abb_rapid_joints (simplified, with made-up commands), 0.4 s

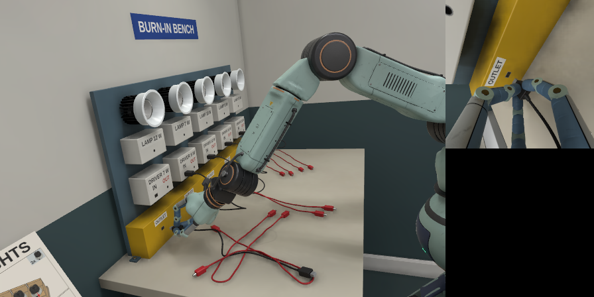R joints -26 44 90 -118 28 -45, 666 241 861, 80 -3 -60, -60 2 -80, 9, tips 0 -7 144, 14 5 145, -15 5 145. Torso joints 229. Base. Camera 180 926 1298, 41 -87 -27, -91 -39 -13
MoveAbsJ [-26.2,44.4,90.2,-117.6,28.3,-45.1], v10, fine, tool0;
g_MoveTo 8.7;
Set_thumb [0.0,-6.5,143.5];
Set_index [13.8,4.7,145.1];
Set_middle [-15.3,4.8,144.8];
Set_torso [229.5];
Set_base [0.0,0.0,0.0];

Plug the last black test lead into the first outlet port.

MoveAbsJ [-26.1,45.8,88.2,-118.4,28.8,-45.1], v30, fine, tool0;
g_MoveTo 13.4;
Set_thumb [0.0,-2.6,142.2];
Set_index [-21.2,-3.3,119.1];
Set_middle [19.7,-2.3,119.8];
